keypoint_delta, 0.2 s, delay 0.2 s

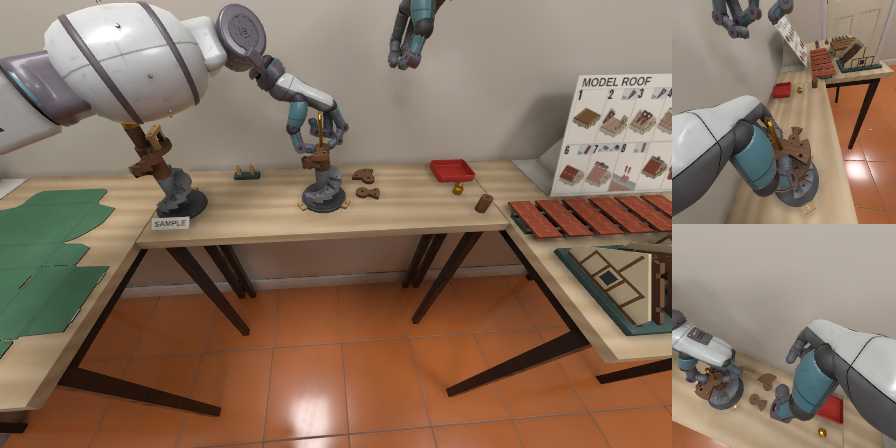R 124 130 543, -25 95 -17, -8 16 98, 26, tips 24 26 134, 25 90 136, 9 55 93. L -35 289 505, 13 95 -27, -89 0 -45, 17, tips 25 -32 133, 25 -84 135, 9 -55 81. Base. Camera 435, 0 73 68, 100 0 0

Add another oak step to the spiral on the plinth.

R500501501501499495500500504t500500500i500500500m500500500 L500501500514501506488501493t500493498i501507498m500499498 B500500500
